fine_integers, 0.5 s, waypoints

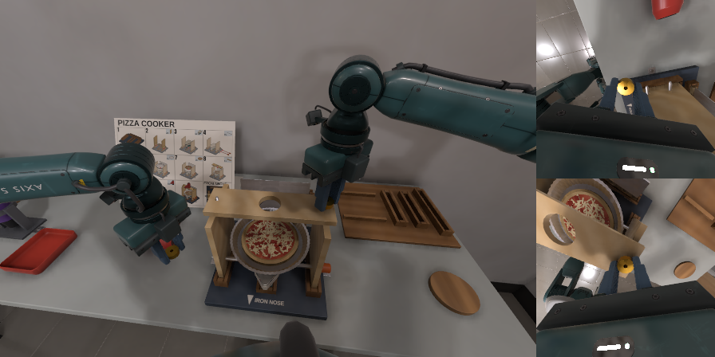R 416 -70 1020, 0 0 -100, 65 -76 0, 26. L 339 237 914, 0 -1 -100, 90 -43 0, 27. Base. Camera 115 10 1298, 78 9 -61, 11 -99 0
41578,-6981,102041,-29438,-10932,26,2552,33933,23690,91429,26477,16704,-137,2692,0,0,0

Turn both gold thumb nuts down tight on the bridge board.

41565,-7000,102075,-29517,-10943,59,1825,36698,21129,101763,25725,17907,-64,1826,-24,5,1
